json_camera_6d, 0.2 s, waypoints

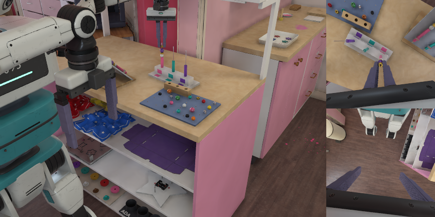R -169 46 749, 1 85 52, 55 -44 71, 128. L -6 -304 1453, 1 85 52, -100 -4 8, 14. Base. Camera 665, -1 -85 -52
{"right": {"position": [-0.169, 0.046, 0.749], "rotation": [-0.836, -0.279, 0.473, 0.549, -0.444, 0.708], "gripper": 0.128}, "left": {"position": [-0.006, -0.304, 1.453], "rotation": [-0.090, 0.523, -0.848, -0.996, -0.037, 0.083], "gripper": 0.014}, "base": [0.000, 0.000, 0.000]}

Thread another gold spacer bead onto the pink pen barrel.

{"right": {"position": [-0.169, 0.047, 0.749], "rotation": [-0.836, -0.279, 0.473, 0.549, -0.443, 0.708], "gripper": 0.128}, "left": {"position": [-0.006, -0.298, 1.455], "rotation": [-0.090, 0.523, -0.848, -0.996, -0.036, 0.083], "gripper": 0.010}, "base": [0.000, 0.000, 0.000]}
